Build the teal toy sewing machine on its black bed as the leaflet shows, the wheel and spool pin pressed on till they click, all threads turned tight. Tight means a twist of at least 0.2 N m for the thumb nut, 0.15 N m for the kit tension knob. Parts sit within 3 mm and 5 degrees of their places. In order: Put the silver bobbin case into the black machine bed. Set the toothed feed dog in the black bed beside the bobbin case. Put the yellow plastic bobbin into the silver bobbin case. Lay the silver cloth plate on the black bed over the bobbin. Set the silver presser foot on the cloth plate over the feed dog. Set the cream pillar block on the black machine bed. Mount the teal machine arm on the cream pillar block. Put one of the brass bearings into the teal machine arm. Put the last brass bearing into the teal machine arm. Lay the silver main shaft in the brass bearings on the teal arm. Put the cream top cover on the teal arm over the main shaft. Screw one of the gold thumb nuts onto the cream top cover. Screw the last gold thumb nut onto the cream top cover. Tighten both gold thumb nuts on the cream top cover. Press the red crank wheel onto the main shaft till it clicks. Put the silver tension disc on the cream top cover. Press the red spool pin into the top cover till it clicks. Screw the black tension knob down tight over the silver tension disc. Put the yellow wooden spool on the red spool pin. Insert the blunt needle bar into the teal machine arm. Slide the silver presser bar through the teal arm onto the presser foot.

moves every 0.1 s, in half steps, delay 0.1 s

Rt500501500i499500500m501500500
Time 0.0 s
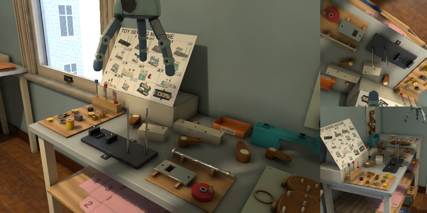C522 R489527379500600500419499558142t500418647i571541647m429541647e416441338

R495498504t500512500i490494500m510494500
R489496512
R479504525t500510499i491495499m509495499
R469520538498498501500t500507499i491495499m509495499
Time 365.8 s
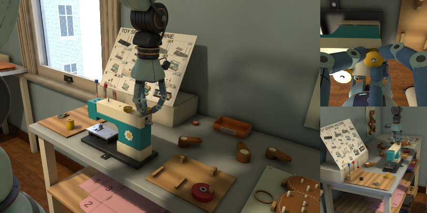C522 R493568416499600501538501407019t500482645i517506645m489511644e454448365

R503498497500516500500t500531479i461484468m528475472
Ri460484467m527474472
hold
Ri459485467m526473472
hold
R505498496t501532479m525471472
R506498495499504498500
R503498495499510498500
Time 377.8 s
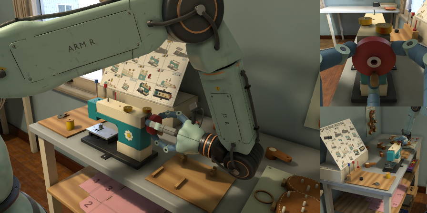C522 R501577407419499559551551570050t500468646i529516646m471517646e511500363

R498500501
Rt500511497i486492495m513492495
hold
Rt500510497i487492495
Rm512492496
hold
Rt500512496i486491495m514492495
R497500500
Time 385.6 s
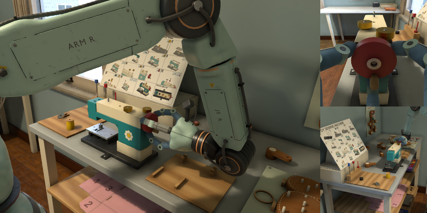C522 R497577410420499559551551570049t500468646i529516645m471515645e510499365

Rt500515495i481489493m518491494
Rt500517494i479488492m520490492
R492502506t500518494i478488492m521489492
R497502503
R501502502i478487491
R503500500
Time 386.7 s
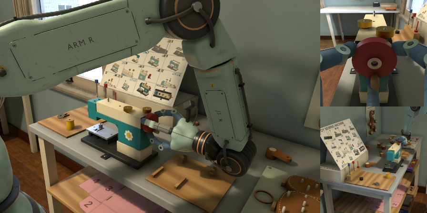C522 R498577409420499559551551570049t500468646i529517646m471515646e510499364

R502500499i482489493m517491493
Rt500513496i483489494m517491494
R502500499m516492494
Ri483490494
Rt500512496
Ri484490494m515492494
hold
R502500499
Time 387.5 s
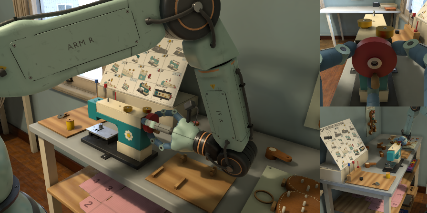C522 R498577409420499559551551570049t500468646i529517646m471516646e510500364

R503500497
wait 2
R500500500
R497500500
hold
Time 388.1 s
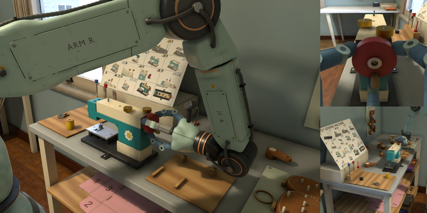C522 R498577409420499559551551569049t500468646i529517646m471516646e510500364

hold
R500500500
hold
Rt500509497i487493496m512494496
Rt500503499i495497499m504498499
Rt500499500i501500500m499501500
Rt500497500i503501500m497502500
Rt500495500i504502500m496502500
Rt500492500i506504500m494504500
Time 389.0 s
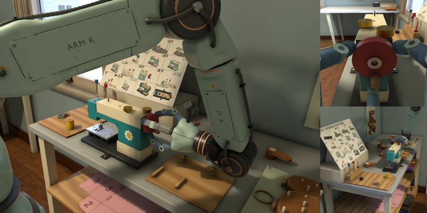C522 R498577409420499559551551569056t500464646i532518646m468517646e510499364

Ri504503500
hold
Rm499501501
hold
R502500499
R508500494
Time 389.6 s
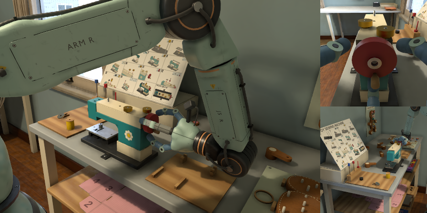C522 R498577409419499559551551570067t500458646i536521646m464521647e510499364

R515500487
R526500481
R533500477
R529500478
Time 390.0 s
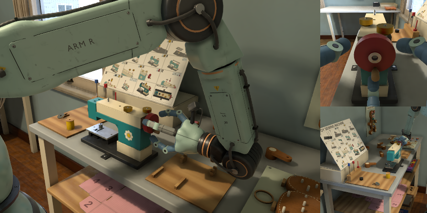C522 R503577405419499559551551570067t500458646i536521646m464520647e512501361

R524500482
R514500491
R503500497
hold
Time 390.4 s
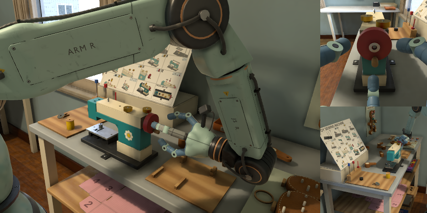C522 R506577403419499559551551570067t500458646i536521646m464520647e513502359

R500500500
R500496500t500505501i495497501m505498500
R500476500t500510501i491495501
R500452500t500506500i496498500m505498500
R500424500t500505500i495497500m505497500
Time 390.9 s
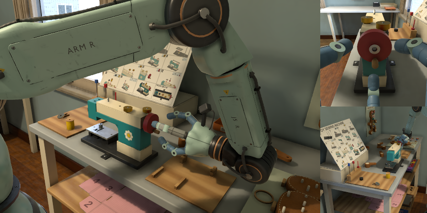C522 R507573403420499559551551570056t500465647i530518647m468519647e511498359

R500410500499496498500t500503500m505497500
R497420503499484490500t500507498i491495497m508495497
R494442508497472481500t500501500i499499500m501499500
R487458516498466478500
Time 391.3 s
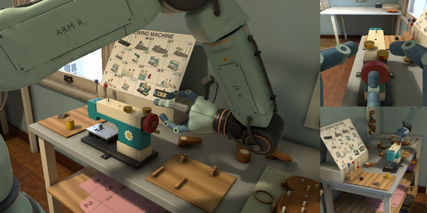C522 R506557403415504553548549573042t500471646i525514645m475515645e505485360

R481466521498464478500m498501501
R473472527499464477500
R466480531500464479500
R458488537503464479500
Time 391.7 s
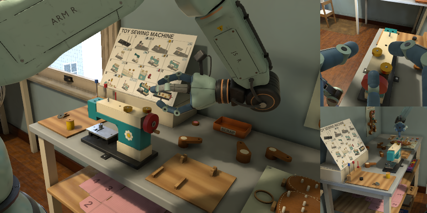C522 R501550407406520529535543583046t500469647i527515647m473516646e497479368

R452494543505464478500
R449498545505464478500
R446504545505462478500
R448506546506462479500
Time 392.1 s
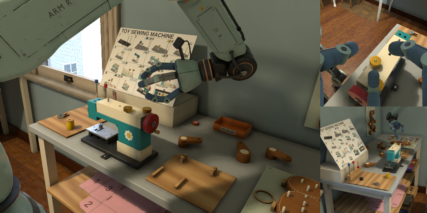C522 R490550415406535504517536592047t500469647i527515647m473516646e488476377

R448506546509462479500
R446506545512460480500
R445504543512460480500
R448506544512460480500
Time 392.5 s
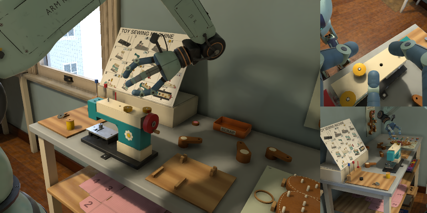C522 R479551424416550479493528596047t500469647i527515647m473516646e478474386

R448506544511460483500
R446506545514458483500
R445506543514458483500
R444504545516456484500
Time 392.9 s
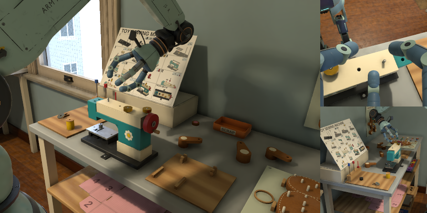C522 R468553433433563461467521592047t500469647i527515647m473516646e467473394

R444504545517456486500
R444506545518456485500
R442506543518454485500
R442506543517452486500
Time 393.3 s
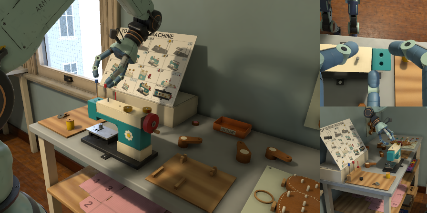C522 R455555444460577450437516576047t500469647i527515647m473516646e454472399

R441508544518452487500
R442508543519452489500
R442506543521452488500
R439506543521450488500
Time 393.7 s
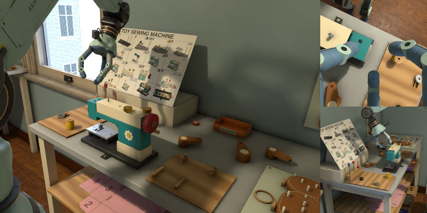C522 R444557452482585451417514554047t500469647i527515647m473516646e442471403

R439508543521448490500
R439508543519448492500
R444506542519450492500
R442506543520448493500
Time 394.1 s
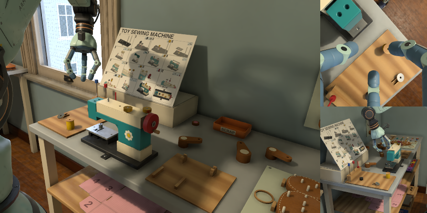C522 R432559462506592462403515520047t500469647i527515647m473516646e431471404

R441508542520446493500
R441508542520446493500
R441508542520444493500
R442510540520444493500
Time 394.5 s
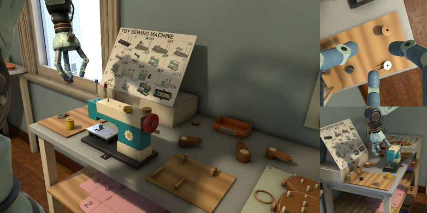C522 R420560472522596482403519483047t500469647i527515647m473516646e421470402

R446514538522446495500
R455522530522446495500
R464530525520444493500
R473540517519444495500
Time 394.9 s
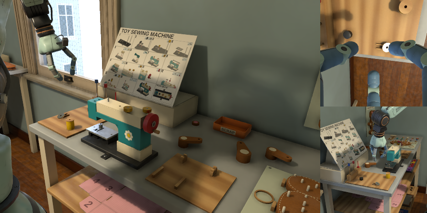C522 R409564480529595508419529448047t500469647i527515647m473516646e416468400

R481552511520446496500
R490570503516456497500
R496586498512470498500
R499594498507486499500
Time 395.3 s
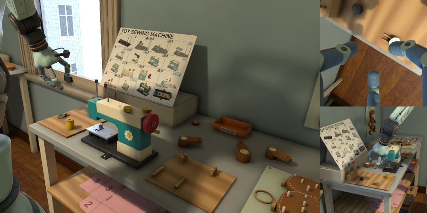C522 R405577482525592530443539428047t500469647i527515647m473516646e415468400

R500594500
R500578500500500500500
R500558500
R500530500
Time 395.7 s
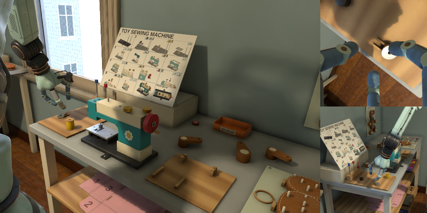C522 R405595482525591532446540426047t500469647i527515647m473516646e413476406

R502510499
hold
hold
R499514498
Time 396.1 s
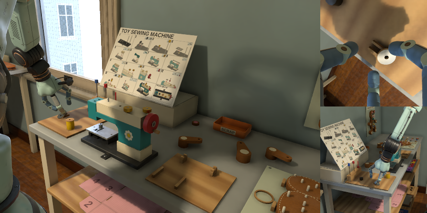C522 R405598482524591532446540426047t500469647i527515647m473516646e413477407

R497528497
R499532498
R500524500
R500512500
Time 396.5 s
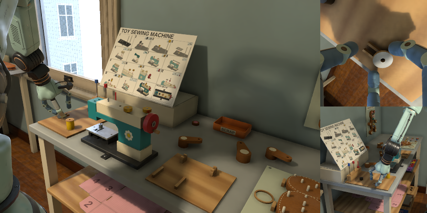C522 R405603482525591532446541426047t500469647i527515647m473516646e412481409

hold
R502504499
hold
Rt500506500i495498500m504499501
R500500500t500512500i490495501m510496501
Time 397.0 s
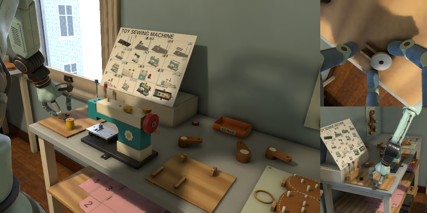C522 R405604482524591532446540426044t500470647i526514646m473514646e412481409

Rt500511500i490495500m510495500
Rt500503499i496498499m504499499
Rt500503498i494497497m506497497
Rt500504498i492497496m508496496
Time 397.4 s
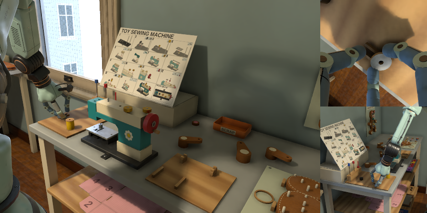C522 R405604482524591532446540426029t500479646i520510647m479511647e412481409

Rt500505498i491496496m509496496
hold
R500498500
R500492500
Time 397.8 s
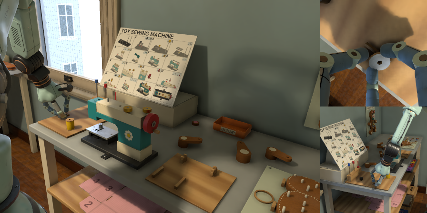C522 R405604482525591532446541426023t500484644i519507645m480509646e412480409

R500484500
R500476500
R500474500
R500484500
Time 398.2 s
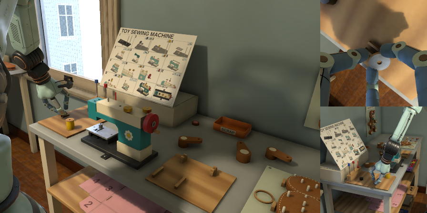C522 R405599482524591532446541426023t500484644i519507645m480509646e413478407

hold
R500500500
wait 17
R500476500498504501500
R502452499498510504500
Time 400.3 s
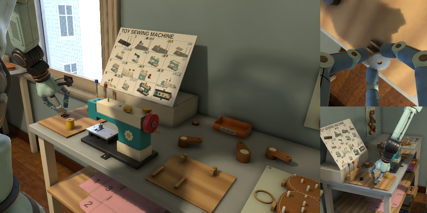C522 R405598481525592532446540426023t500484644i519507645m480509646e413476406

R509438492498524507500
R518438485495534507500
R530442477495538509500
R538450471495536509500
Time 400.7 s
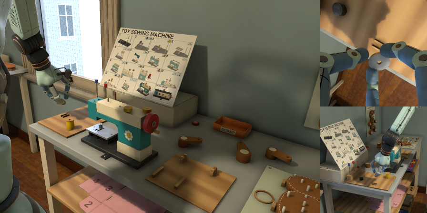C522 R408585479525593525431536438023t500484644i519507645m480509646e416469401

R546458464496534508500
R549466462496530508500
R552472459496530508500
R555474457495530507500
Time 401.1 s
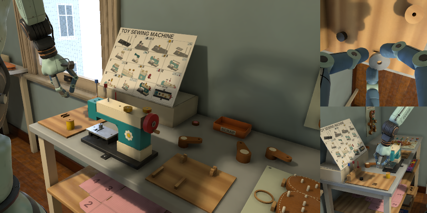C522 R418577471524596517415529456023t500484644i519507645m480509646e423462394

R555476457496530508500
R553476458495530509500
R553476458495530509500
R553476458498530510500
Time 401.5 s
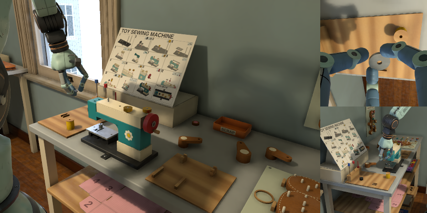C522 R429571462521597509406522476023t500484644i519507645m480509646e430456388

R553476458498528510500
R555476457498528510500
R553476458498530510500
R553476458498530510500
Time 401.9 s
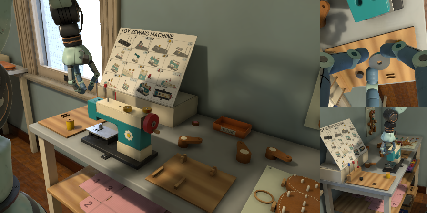C522 R441566452514599504401514497023t500484644i519507645m480509646e436451379

R553478458498528510500
R555476457498528510500
R554476455499528511500
R552478456501530510500
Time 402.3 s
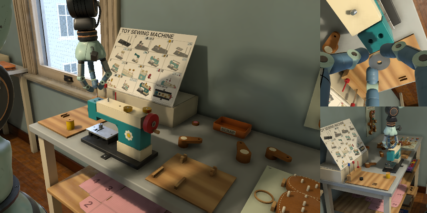C522 R454560441506600501402505521023t500484644i519507645m480509646e440447371

R553490458500534513500
R549508462502536514500
R532526476502530512500
R515538490501520507500
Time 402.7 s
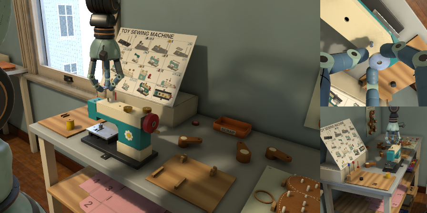C522 R463561434496600502410496544023t500484644i519507645m480509646e444446367

R504528499
R500510500
hold
hold
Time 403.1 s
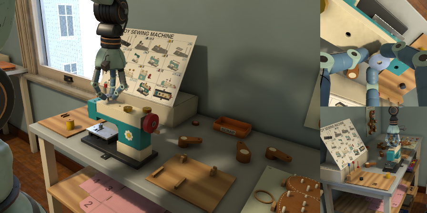C522 R463565434495600502412495548023t500484644i519507645m480509646e445447369

hold
hold
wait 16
R501506502
R501512502
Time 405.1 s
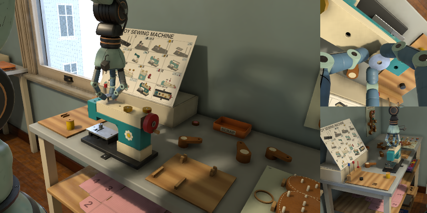C522 R464565434495600502412495548023t500484644i519507645m480509646e445447369

R501516502
R500516500
R500510500
hold
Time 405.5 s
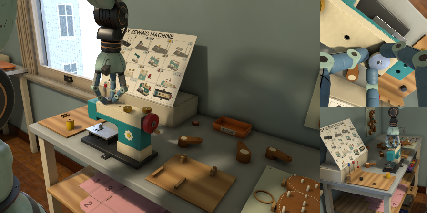C522 R464568434495600502412495548023t500484644i519507645m480509646e446448371

hold
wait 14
Ri493500498m508498498
Rt500495501i498503499m503501499
Rt500488503i505506501m496505501
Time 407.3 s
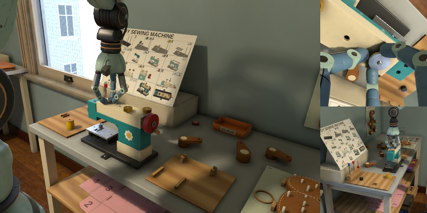C522 R464568434495600502412495548024t500483644i520508646m480509646e446448371

Rt500486503i507508501m493506501
Rt500487502i507507501m493506501
Rt500488501
Rt500490501i502501500m498501500
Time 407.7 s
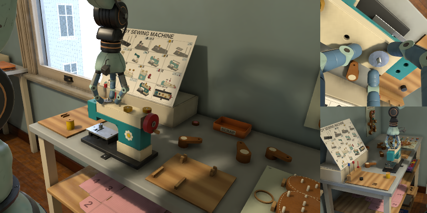C522 R464568434496600502412495548045t500471646i527516647m473516647e446448371

Rt500492502
R500500500t500494502
R500492500
R502484499
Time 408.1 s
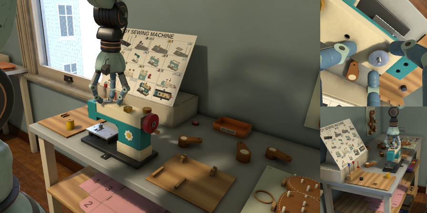C522 R464567434496600502412495548050t500464647i528516647m472516647e446448370

R502478499t500502500
R500480500t500504499
R498488501t500505499
hold
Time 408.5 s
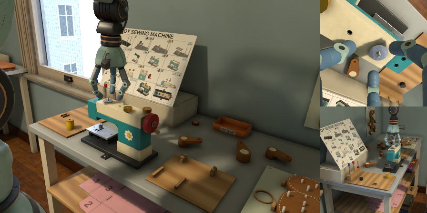C522 R464563434495600502412495548048t500467647i528516647m472516647e445446368

R500500500
hold
R500492500
R500474500
R500458500
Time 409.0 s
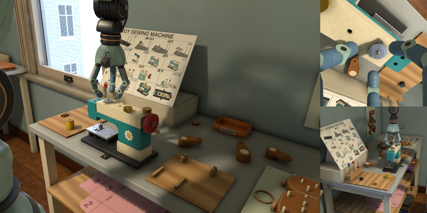C522 R464560434495600502412495548047t500468646i528516647m472516647e444446367

R499454498
R499464498
R500482500
R501494502
